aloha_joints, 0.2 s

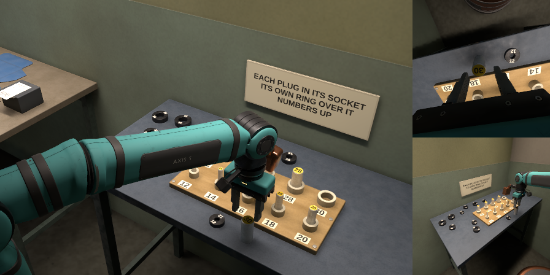R joints 26 -9 110 0 79 -23, 508 -222 78, 0 0 -100, 7 100 0, 50. Camera -194 -516 830, 71 41 -58, 50 -86 0
[0.460, -0.159, 1.926, -0.001, 1.373, -0.394, 0.46]

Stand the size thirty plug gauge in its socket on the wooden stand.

[0.459, -0.162, 1.940, 0.000, 1.364, -0.393, 0.46]
